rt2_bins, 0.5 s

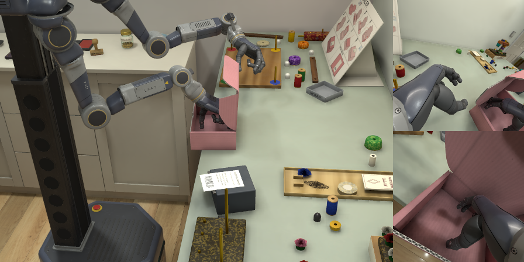R 508 10 16, 1 1 -100, 99 14 1, 81, tips 14 -3 124, 24 94 126, 6 92 125, -10 40 66, -21 40 59. L 606 205 143, -11 -84 -54, -99 13 0, 43, tips 15 -18 124, 24 -76 125, 6 -76 125, -10 -40 66, -21 -39 60. Base. Camera 702 -1519 978, -14 83 -54, 99 14 -4

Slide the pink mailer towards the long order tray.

0 128 128 128 128 128 128 47 129 130 128 128 128 128 128 129 128 128 128 128 128 128 128 95 91 120 113 123 162 141 128 128 128 128 128 128 128 128 128 128 128 128 128 128 128 128 128 128
